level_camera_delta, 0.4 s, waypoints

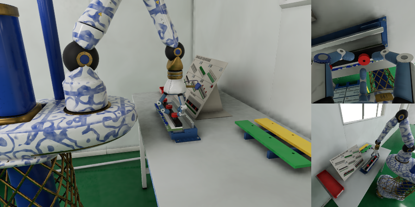R 70 321 857, 0 100 -1, -59 -1 -81, 46, tips 0 -31 132, 27 15 133, -27 15 133. Base. Camera 406, -1 30 95, 100 4 0

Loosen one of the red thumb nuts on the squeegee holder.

R500508500500498500484t500509500i492496500m507497500 B500500500
